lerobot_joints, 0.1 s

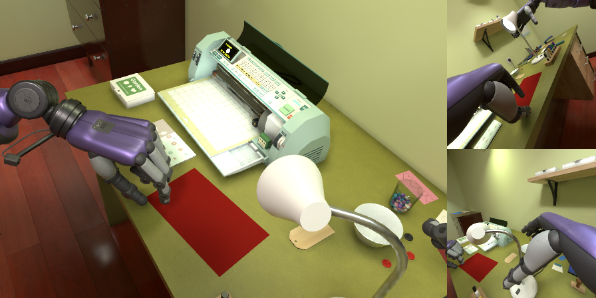R joints 40 19 -13 111 63 -74 26, 770 -84 292, -5 73 -68, 90 33 29, 168, tips 26 -18 216, 37 182 218, 7 183 219, -22 184 213, -49 181 180. L joints -10 46 12 122 85 -53 -38, 608 419 40, 29 -31 -90, -63 65 -43, 20, tips 27 -49 217, 27 -113 220, 11 -76 130, -17 -70 116, -37 -69 103. Torso joints 397. Camera 414 -118 755, 42 58 -70, 84 -53 7
{"right_j1.pos": 40.0, "right_j2.pos": 18.8, "right_j3.pos": -13.4, "right_j4.pos": 110.9, "right_j5.pos": 63.3, "right_j6.pos": -73.9, "right_j7.pos": 26.5, "right_grip.pos": 100, "right_thumb_x.pos": 26.2, "right_thumb_y.pos": -18.4, "right_thumb_z.pos": 216.2, "right_index_x.pos": 36.9, "right_index_y.pos": 182.3, "right_index_z.pos": 218.3, "right_middle_x.pos": 6.9, "right_middle_y.pos": 183.1, "right_middle_z.pos": 219.3, "right_ring_x.pos": -21.9, "right_ring_y.pos": 183.8, "right_ring_z.pos": 212.8, "right_little_x.pos": -49.1, "right_little_y.pos": 180.7, "right_little_z.pos": 180.0, "left_j1.pos": -9.8, "left_j2.pos": 46.3, "left_j3.pos": 12.4, "left_j4.pos": 121.9, "left_j5.pos": 84.9, "left_j6.pos": -52.6, "left_j7.pos": -38.4, "left_grip.pos": 12, "left_thumb_x.pos": 27.2, "left_thumb_y.pos": -48.7, "left_thumb_z.pos": 216.9, "left_index_x.pos": 26.8, "left_index_y.pos": -113.0, "left_index_z.pos": 219.7, "left_middle_x.pos": 10.9, "left_middle_y.pos": -76.3, "left_middle_z.pos": 130.1, "left_ring_x.pos": -17.5, "left_ring_y.pos": -70.3, "left_ring_z.pos": 115.8, "left_little_x.pos": -37.3, "left_little_y.pos": -68.8, "left_little_z.pos": 103.5, "t1.pos": 396.6}

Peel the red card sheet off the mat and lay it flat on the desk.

{"right_j1.pos": 40.2, "right_j2.pos": 18.8, "right_j3.pos": -13.5, "right_j4.pos": 110.7, "right_j5.pos": 63.5, "right_j6.pos": -74.0, "right_j7.pos": 26.4, "right_grip.pos": 100, "right_thumb_x.pos": 26.1, "right_thumb_y.pos": -18.4, "right_thumb_z.pos": 216.2, "right_index_x.pos": 36.9, "right_index_y.pos": 182.3, "right_index_z.pos": 218.3, "right_middle_x.pos": 6.9, "right_middle_y.pos": 183.1, "right_middle_z.pos": 219.3, "right_ring_x.pos": -22.0, "right_ring_y.pos": 183.8, "right_ring_z.pos": 212.8, "right_little_x.pos": -49.1, "right_little_y.pos": 180.7, "right_little_z.pos": 180.0, "left_j1.pos": -4.7, "left_j2.pos": 50.3, "left_j3.pos": 8.8, "left_j4.pos": 118.9, "left_j5.pos": 88.1, "left_j6.pos": -57.6, "left_j7.pos": -40.6, "left_grip.pos": 18, "left_thumb_x.pos": 24.6, "left_thumb_y.pos": -38.4, "left_thumb_z.pos": 218.7, "left_index_x.pos": 26.3, "left_index_y.pos": -113.5, "left_index_z.pos": 219.8, "left_middle_x.pos": 10.5, "left_middle_y.pos": -76.6, "left_middle_z.pos": 129.6, "left_ring_x.pos": -17.6, "left_ring_y.pos": -70.4, "left_ring_z.pos": 115.7, "left_little_x.pos": -37.0, "left_little_y.pos": -69.2, "left_little_z.pos": 103.2, "t1.pos": 396.4}
